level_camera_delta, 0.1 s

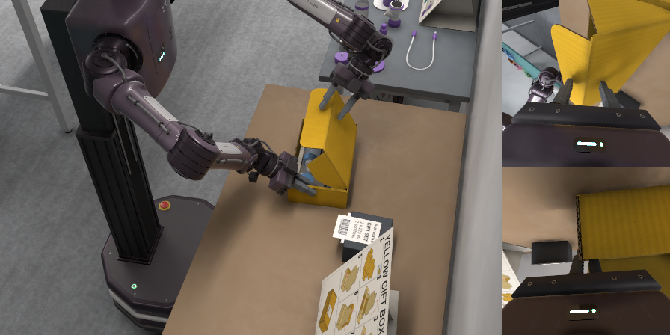R 89 1392 1158, 80 57 -17, 21 0 98, 9. L 152 1238 1310, -56 74 -37, 82 54 -17, 51. Base. Camera 1456, -4 74 67, 100 6 0

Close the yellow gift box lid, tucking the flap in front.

R500503499500500501491 L496504501501501496500 B500500500
